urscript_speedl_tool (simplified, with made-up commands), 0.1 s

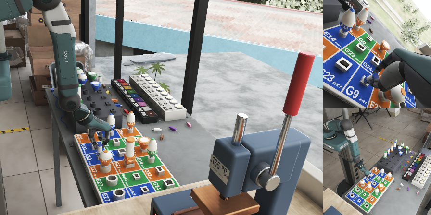R -174 696 1090, 0 100 0, 92 0 38, 5, tips 15 32 124, 17 59 125, 7 45 63. Base. Camera 787, 4 42 90, 100 -10 0

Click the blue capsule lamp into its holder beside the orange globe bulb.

speedl(in_tool([0.002, 0.004, -0.005, 0.00, 0.00, 0.00]), a=5)
rq_move(255)
set_thumb([0.000, 0.000, 0.000])
set_index([0.000, 0.000, 0.000])
set_middle([0.000, 0.000, 0.000])
set_base([0.000, 0.000, 0.00])
